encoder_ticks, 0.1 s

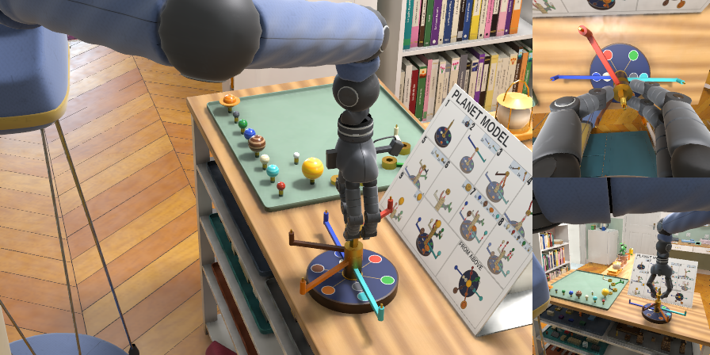R joints 106 59 -123 115 -71 -3 -128, 656 -425 135, 2 -4 -100, 2 -100 4, 21, tips 0 -22 175, 15 23 178, -15 20 177. Torso joints 774. Base. Camera 273 -1669 1047, 15 83 -53, 98 -18 -1
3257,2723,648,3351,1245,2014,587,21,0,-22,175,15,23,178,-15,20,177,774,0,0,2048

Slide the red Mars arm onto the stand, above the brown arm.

3244,2721,636,3347,1267,1999,583,6,0,1,165,15,0,169,-15,4,171,772,0,0,2048
